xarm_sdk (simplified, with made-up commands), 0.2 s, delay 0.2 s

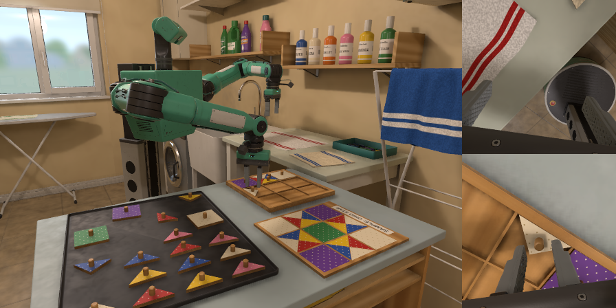R 574 -159 50, 0 -1 -100, -98 -22 0, 31. L 406 412 221, 0 0 -100, 0 -100 0, 110. Base. Camera 1021 -1093 439, -48 84 -26, 87 50 -1
right.set_servo_cartesian([573.7, -159.0, 49.5, 179.9, -0.3, -77.2])
right.set_gripper_position(238)
left.set_servo_cartesian([405.8, 412.1, 221.3, 179.9, 0.1, 0.1])
left.set_gripper_position(850)
base.move(0.0, 0.0, 0.0)

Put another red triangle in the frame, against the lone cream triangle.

right.set_servo_cartesian([573.5, -217.2, 78.0, 179.4, -0.2, -70.6])
left.set_servo_cartesian([405.6, 412.2, 221.5, 180.0, 0.0, 0.1])
